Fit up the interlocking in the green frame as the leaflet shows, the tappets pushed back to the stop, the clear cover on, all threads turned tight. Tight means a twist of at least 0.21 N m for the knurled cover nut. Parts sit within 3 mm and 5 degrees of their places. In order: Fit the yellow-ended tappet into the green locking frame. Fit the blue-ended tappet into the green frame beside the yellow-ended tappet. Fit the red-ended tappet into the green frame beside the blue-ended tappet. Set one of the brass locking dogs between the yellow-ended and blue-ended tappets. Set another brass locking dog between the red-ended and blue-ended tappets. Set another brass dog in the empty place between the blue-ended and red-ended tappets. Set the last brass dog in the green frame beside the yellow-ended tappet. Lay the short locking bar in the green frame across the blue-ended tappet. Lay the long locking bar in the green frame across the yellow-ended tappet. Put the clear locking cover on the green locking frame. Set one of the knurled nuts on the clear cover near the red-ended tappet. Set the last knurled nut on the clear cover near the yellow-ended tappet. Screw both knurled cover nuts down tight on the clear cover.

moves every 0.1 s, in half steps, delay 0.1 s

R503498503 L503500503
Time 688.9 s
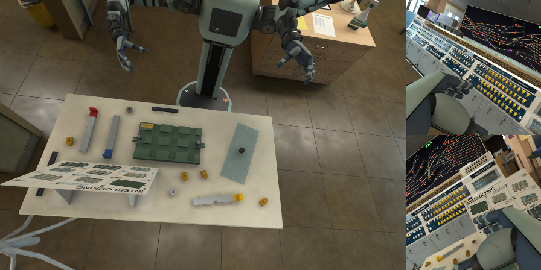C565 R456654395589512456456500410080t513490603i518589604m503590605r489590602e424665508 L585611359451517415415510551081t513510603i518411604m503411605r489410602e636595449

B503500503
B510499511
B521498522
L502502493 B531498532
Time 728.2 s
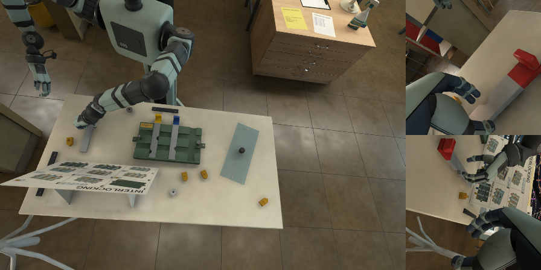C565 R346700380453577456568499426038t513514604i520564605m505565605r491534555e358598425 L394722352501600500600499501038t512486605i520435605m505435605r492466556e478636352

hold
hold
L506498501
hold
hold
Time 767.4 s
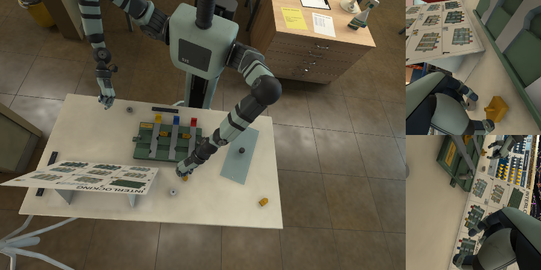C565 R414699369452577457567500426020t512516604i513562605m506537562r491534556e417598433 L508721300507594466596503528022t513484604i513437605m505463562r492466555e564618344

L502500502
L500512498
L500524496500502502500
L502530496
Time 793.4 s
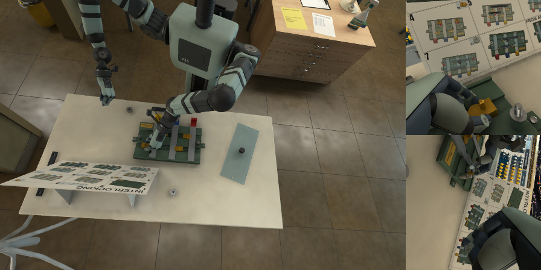C565 R414699369452577457566500425000t517537568i514541605m505536562r492534556e416598435 L462723332442581500502502600012t513478604i513445605m505462553r491464547e533635345

L502470500t501501500
L504450500i500499500
L504446502t500504500i500495500m500501504r500501504
L502452502t499504500i500494500m500500505
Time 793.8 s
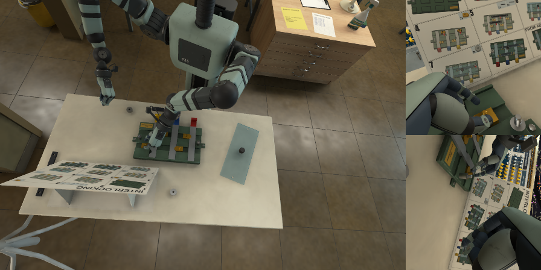C565 R414699369452577457566500425000t517537568i514541605m505536562r492534556e416598435 L462716332442581499502502600013t514479604i513444605m505462553r491465547e535631345

L502472502m500500505r500501505
L502488500t499502500m500500505r500500505
Lm500500504
Lm500501504
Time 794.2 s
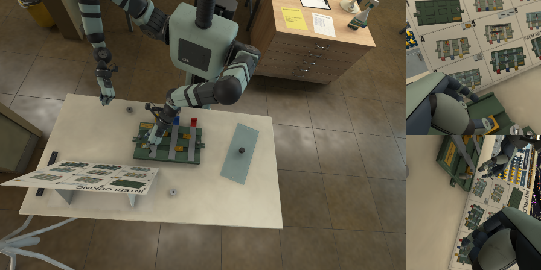C565 R414699369452577457566500425000t517537568i514541605m505536562r492534556e416598434 L462711332442581499502502600019t513483604i513438605m505463559r491466554e536626346

Lr500500501
hold
L504500502
L506500501
L506500501
hold
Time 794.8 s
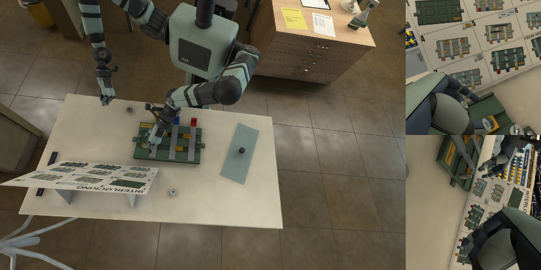C565 R414699369452577457566500425000t517537568i514541605m505536562r492534556e416598434 L462712332442581499502502600019t513483604i513438605m505464562r491466555e537626346

hold
Lt500501500i500499500
Lt500507501i500492501
Lt500516501i500482501
Lt500523500i500477499
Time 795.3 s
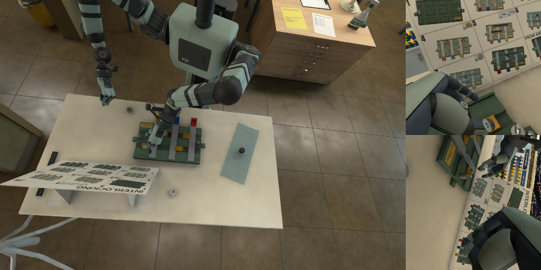C565 R414699369452577457566500425000t517537568i514541605m505536562r492534556e416598434 L462712332442581499502502600025t513486605i513434606m505464562r491466555e537626346

Lt500521498i500481497
hold
Lt500506498
hold
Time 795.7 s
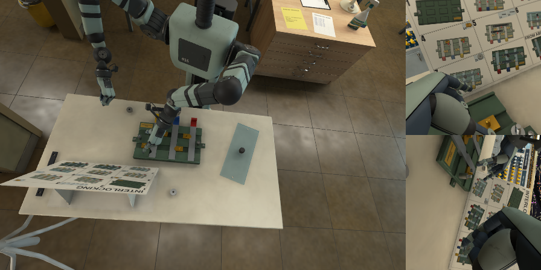C565 R414699369452577457566500425000t517537568i514541605m505536562r492534556e416598434 L462712332442581499502502600058t513509604i512413604m505464562r491466555e537626346

hold
hold
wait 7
L506492519498514498500t500494501i500501500
L508486539497532492500t500491500i500505501
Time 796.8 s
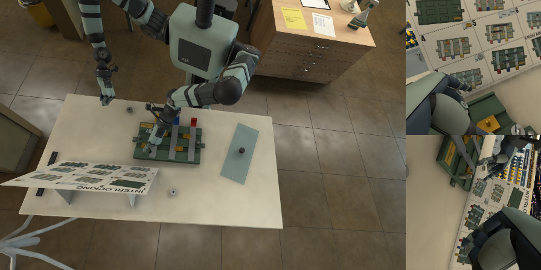C565 R414699369452577457566500425000t517537568i514541605m505536562r492534556e416598434 L462712332442581499502502600060t513510603i512412604m505464562r491466555e537626346

L512478561495552487500t500488495i500508498
L512472580494566483500t499488490i500508493
L514472588492572481500t500489488i500508490e548468501
L512476588490574481500t500490491i500507487
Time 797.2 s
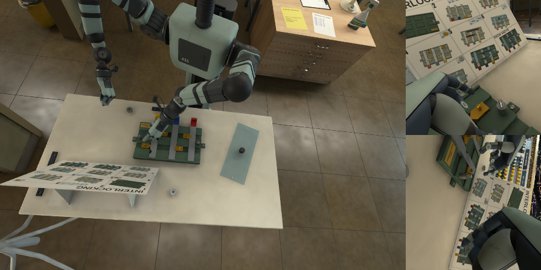C565 R414699369452577457567500425000t517537568i514541605m505536562r492534556e416598435 L465707347454587517541504591039t513495597i513425602m505464562r491466555e546618347

L510484585490576483500t501490495i501508492
L510488581487576485500t500495498i501509495
L511494577485576489500t500497499i500504499
L509496571483576490500t500497500i500503500
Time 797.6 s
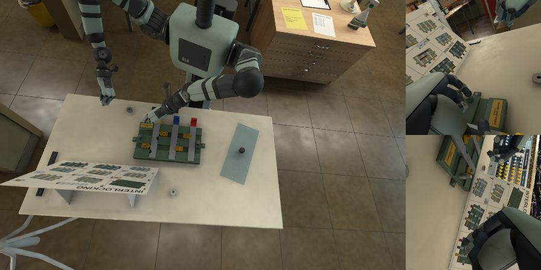C565 R414699369452577457566500425000t517537568i514541605m505536562r492534556e416598434 L468705364478594527583503556024t513486591i513435592m505464562r491466555e550614348

L510498565481576492500t500501500i500501500
L508498559480576496500t500498500i500504499m500500499r500500499e490500503
L509498553480576498500t501500500i500503500m500499500r500500501e490502501
L510500545480576502500t500501500i500501500
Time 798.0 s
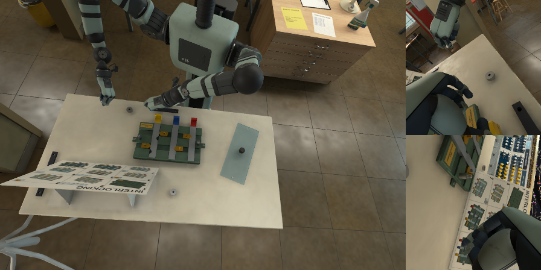C565 R414699369452577457566500425000t517537568i514541605m505536562r492534556e416598434 L470705377497598521600503503022t513485591i514437591m505464562r491466555e548613349

L512504537482576504500t500497499i500504499m500500499r500500499
L513510533481574506500t500499500i500501500m499500500r501500500
L514518525483574508500t500498500i500503500r500500499
L516526520485576513500i499498500m500500501r500500501
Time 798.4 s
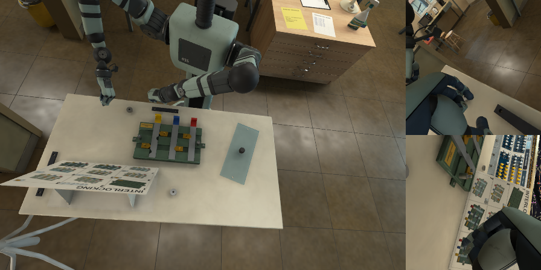C565 R414699369452577457566500425000t517537568i514541605m505536562r492534556e416598434 L472706385501600507587503450019t513483590i514440591m505463562r492466555e543614350

L517536512487576515500i500498500
L518542506486574517500
L520546500488574517500
L520548498490574517500
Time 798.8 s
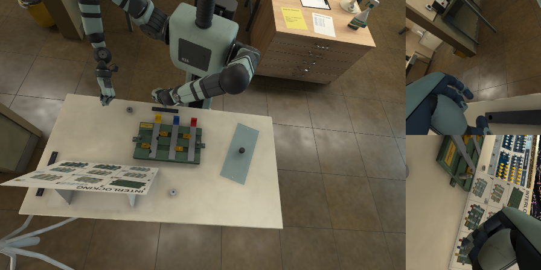C565 R414699369452577457566500425000t517537568i514541605m505536562r492534556e416598434 L475713386493600500553503415019t513482590i514438591m505463562r492466556e539617350

L518546498490568517500
L514542499492558515500
L510538499495538510500
L506534501498518504500
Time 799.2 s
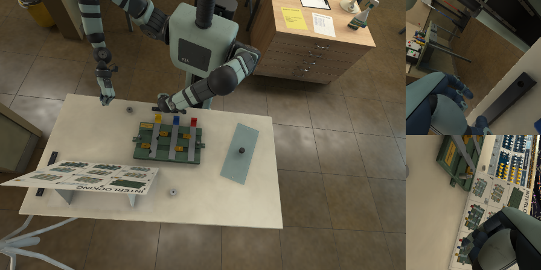C565 R414699369452577457566500425000t517537568i514541605m505536562r492534556e416598434 L478724386480598500503501400019t513482590i514438591m505463562r492466556e529623352

L506520501498506502500
L504506500
hold
L502498502500500500500
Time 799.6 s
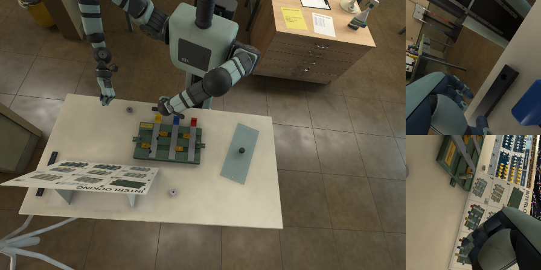C565 R414699369452577457566500425000t517537568i514541605m505536562r492534556e416598434 L478727386479598500498500400019t513482590i514438591m505463562r492466556e528624352

hold
hold
L502504502
L502508502
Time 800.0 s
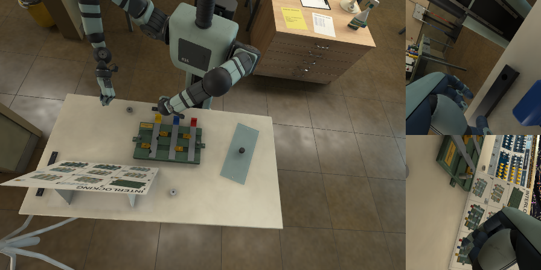C565 R414699369452577457566500425000t517537568i514541605m505536562r492534556e416598434 L478727386479598501498500400019t513482590i514438591m505463562r492466556e528624352

L500510502500502500500
L500508502e499514494
L502508502e501512494
L502510500
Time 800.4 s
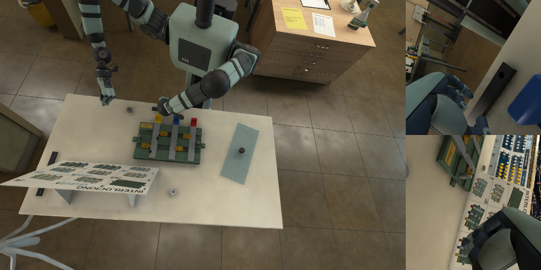C565 R414699369452577457566500425000t517537568i514541605m505536562r492534556e416598434 L478730386479598501497500400019t513482590i514438591m505463562r492466556e527627351

L502510500
L502508502
L504508502
L504510500
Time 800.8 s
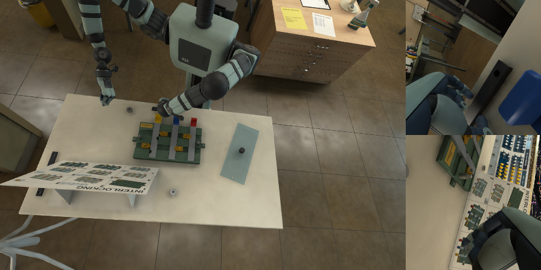C565 R414699369452577457566500425000t517537568i514541605m505536562r492534556e416598434 L478732386479598501497500400019t513482590i514438591m505463562r492466556e526628351

L502498500
Li500500501
Lt500501500
hold
hold
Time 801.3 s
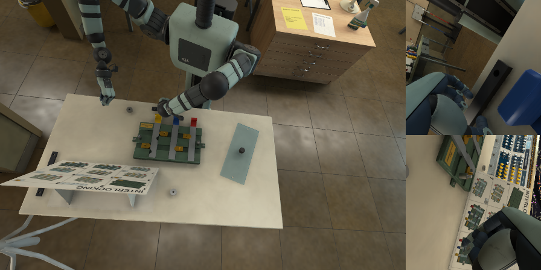C565 R414699369452577457566500425000t517537568i514541605m505536562r492534556e416598434 L478732386479598501497500400020t513483590i514438591m505463562r492466556e526628351

hold
L504500500t501499500i500501500
Lt501495500i500504500
Li501505500
hold
Lt500498500i500505500
Li500504500
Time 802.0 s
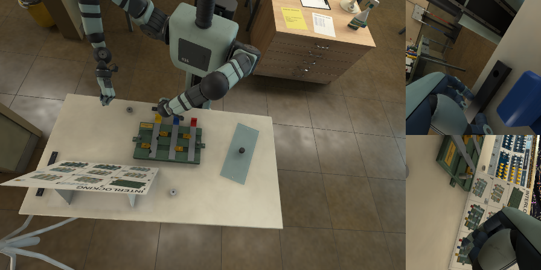C565 R414699369452577457566500425000t517537568i514541605m505536562r492534556e416598434 L478732386479598501497500400014t514479590i515443591m505463562r492466556e526628351

Lt500498500i500504500
Lt500497500i500504500
Lt500496500i500500501
Lt500500499i500501500
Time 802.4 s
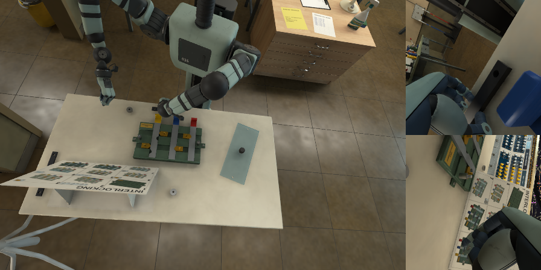C565 R414699369452577457566500425000t517537568i514541605m505536562r492534556e416598434 L478732386479598501497500400009t514477591i515447591m505463562r492466556e526628351

Lt501496498i501504498m500500498r500500498
Lt501493497i502508496m500500497
Lt501491496i502510495r500500497
Lt501490496m500500497
Li501510495m500500497r500500498
Lr500500498
Lm500500497r500500498
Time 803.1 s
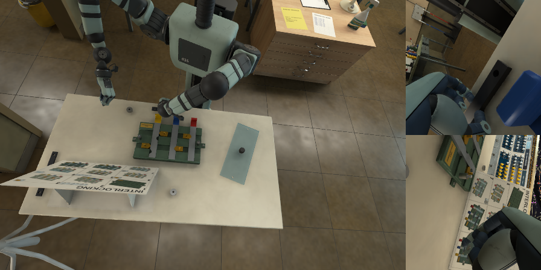C565 R414699369452577457566500425000t517537568i514541605m505536562r492534556e416598434 L478732386479598501497500400008t514475590i515447591m505463557r492466552e526628351

L502498502
L504482502m500500498r500500498
L505458507m500500498r500500498
L520434522
L539420538m500499498r500499498
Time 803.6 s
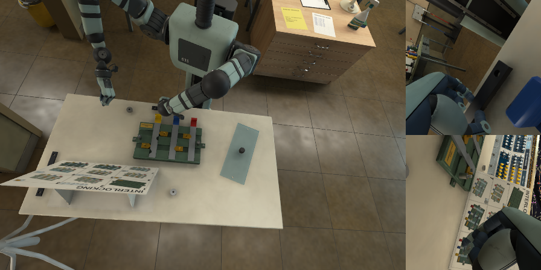C565 R414699369452577457566500425000t517537568i514541605m505536562r492534556e416598434 L479726387479598501497500400008t515475590i515447591m505463554r492466549e529622352

L545432510
L543456466
L538480423502502500500
L530494396r500499499
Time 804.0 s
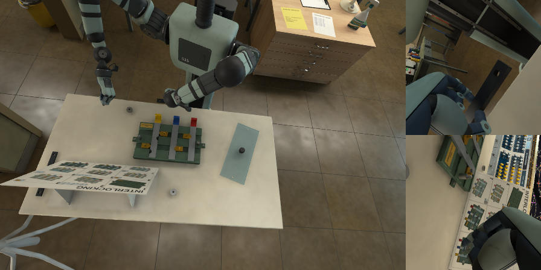C565 R414699369452577457566500425000t517537568i514541605m505536562r492534556e416598434 L487714385479598500497500400008t515475590i515447591m505462553r492465548e539612352

L523502384
L523506386
L522510398
L519512409
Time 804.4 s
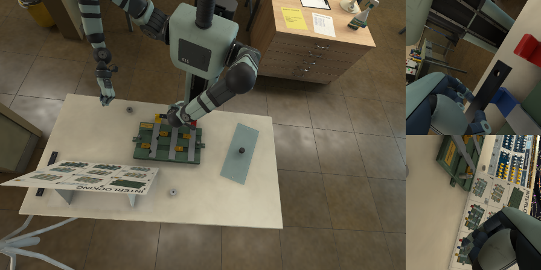C565 R414699369452577457566500425000t517537568i514541605m505536562r492534556e416598434 L491715364479598502496501400008t515475590i515447591m505462553r492464547e544615349

L512516435
L508518463
L505512486
L502504498
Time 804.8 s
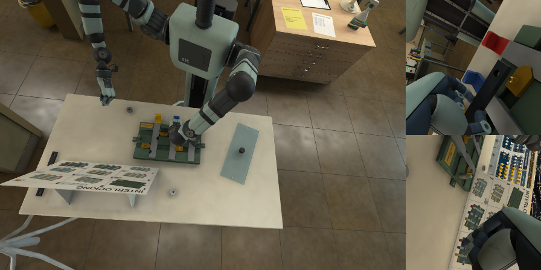C565 R414699369452577457566500425000t517537568i514541605m505536562r492534556e416598435 L494719349479598502496501400008t515475590i515447591m505462553r492464547e544620346

L502498500498500500500
hold
hold
L502500502500502498500
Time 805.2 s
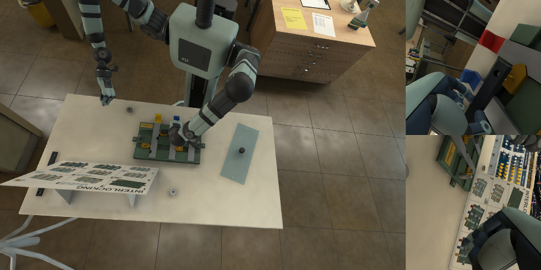C565 R414699369452577457566500425000t517537568i514541605m505536562r492534556e416598435 L494719349479598501496500400008t515475590i515447591m505462553r492464547e544621346

L502502502498504496500
L502504502498504496500
L500504502498504496500
L502504502498502496500
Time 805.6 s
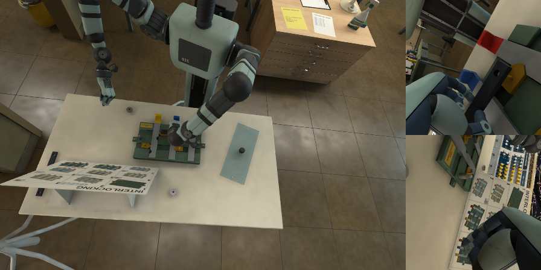C565 R414699369452577457566500425000t517537568i514541605m505536562r492534556e416598435 L494720349482598501494500400008t515475590i515447591m505462553r492464547e542621346

L502506500498502498500
L504508500
L504508500
L502508502
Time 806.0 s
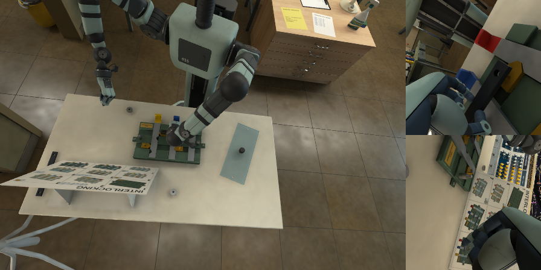C565 R414699369452577457566500425000t517537568i514541605m505536562r492534556e416598435 L493722349484599500492499400008t515475590i515447591m505462553r492464547e540622347

L502508502500500500500
L502510502
L502508500
L502508500
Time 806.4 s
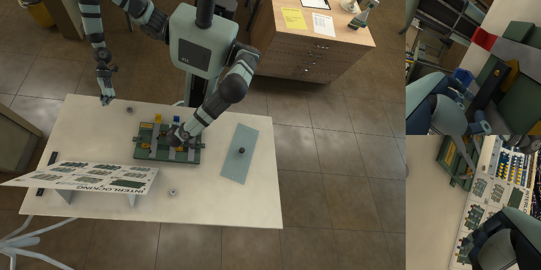C565 R414699369452577457566500425000t517537568i514541605m505536562r492534556e416598435 L493724349484599501492499400008t515475590i515447591m505462553r492464547e539623346

L504508502
L504506502t499491496i502511495
L502498502
hold
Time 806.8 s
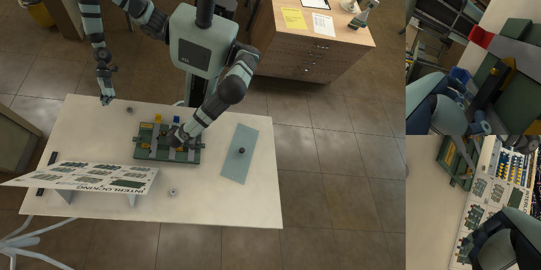C565 R414699369452577457566500425000t517537568i514541605m505536562r492534556e416598435 L493725348483599500492499400008t515476590i515447591m505462553r492464547e539624346

hold
hold
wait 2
L504498502t500492497i502508496
Lt500497499i501503499
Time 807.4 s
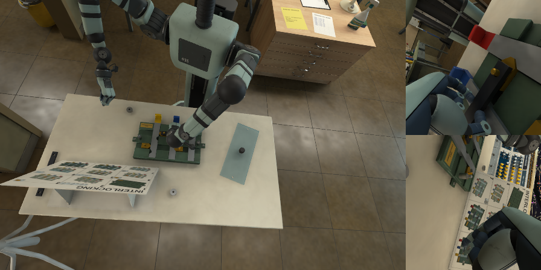C565 R414699369452577457566500425000t517537568i514541605m505536562r492534556e416598435 L493725349484599501492499400008t515476590i515447591m505462553r492464547e539624346

L502496500t500501500i500499500
L504492500
L510476499500496502500t500501500
L521458494500488504500t500501500i500499500
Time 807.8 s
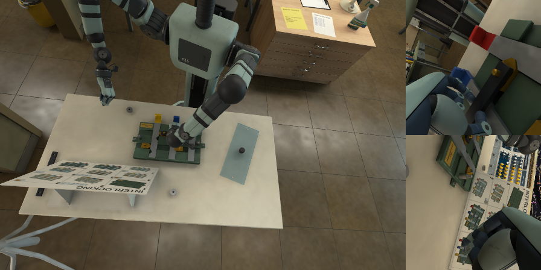C565 R414699369452577457566500425000t517537568i514541605m505536562r492534556e416598435 L494724349484599501493499400010t515477591i515446592m505462553r492464547e539624346

L546442478497470508500t499503500i499496500m500501502r500501502
L573432469497452514500t499506500i499493500m500500505r500501504
L586428464496444518500t499504500m500500505r500501504
L588430462496440520500m500500505r500501505
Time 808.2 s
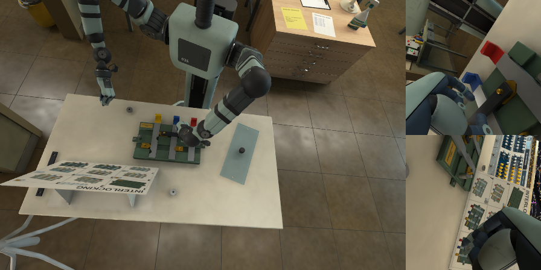C565 R414699369452577457567500425000t517537568i514541605m505536562r492534556e416598435 L504712343477597493518498402016t514481591i514441592m505463556r492465549e555614347

L584440464494438518500m500500504r500501505
L579454467492436517500m500501504
L573472471490434517500e628500550
L569488472489432515500r500500501e615512553
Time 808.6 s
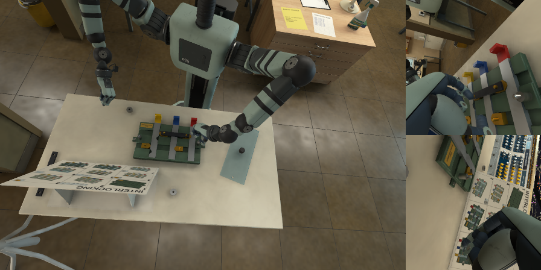C565 R414699369452577457567500425000t517537568i514541605m505536562r492534556e416598435 L521700335471593476561498421018t514482591i514439592m505463561r492466555e586606355

L569498470485432513500
L569500470483430510500
L571500469481430508500
L571500469479430506500e550508549
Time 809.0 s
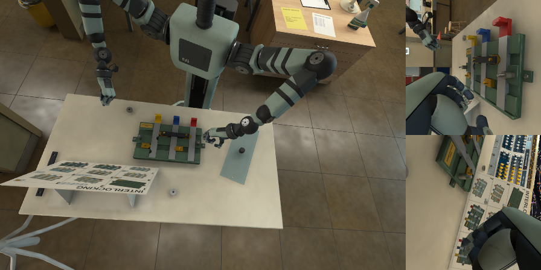C565 R414699369452577457567500425000t517537568i514541605m505536562r492534556e416598434 L536699327481586453592499460018t514482591i514439592m505464562r492466555e608609367

L569502468482436504500e517490534
L565500468484444502500e491476515
L553500473486458501500e480474504
L538498480490470499500e480480496
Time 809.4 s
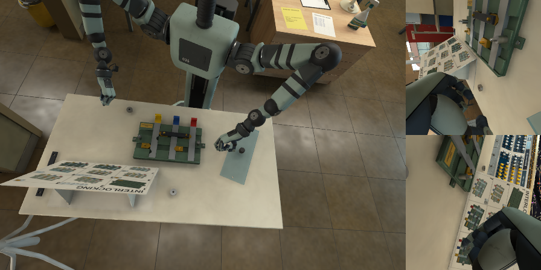C565 R414699369452577457566500425000t517537568i514541605m505536562r492534556e416598434 L551699320502579439600500504018t514482591i514439592m505464562r492466555e614608375

L521500492494484499500e486490495
L508498499e494496497
Le498500498
hold
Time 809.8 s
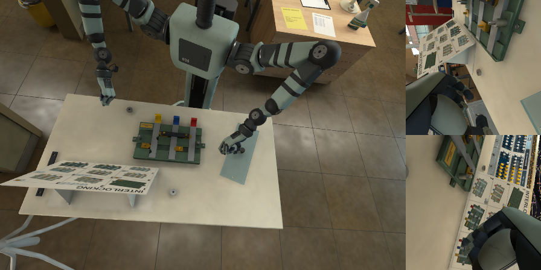C565 R414699369452577457566500425000t517537568i514541605m505536562r492534556e416598434 L555699317509577436599500514018t514482591i514439592m505464562r492466555e611606374

B500499501
B501494510
B502484525
B504473543
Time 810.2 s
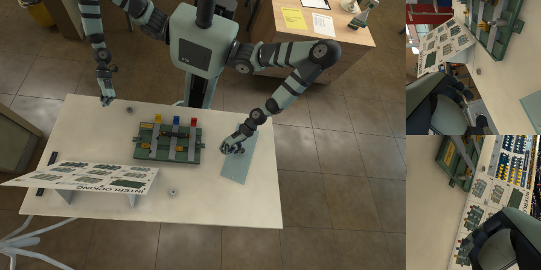C565 R415699366453576456569500428000t517537568i514541605m505536562r492534556e413598431 L557699319510577437599501517018t514482591i514439592m505464562r492466555e610606378

B506464556
L493496505500500498500 B508459564
B508459565
B507463560
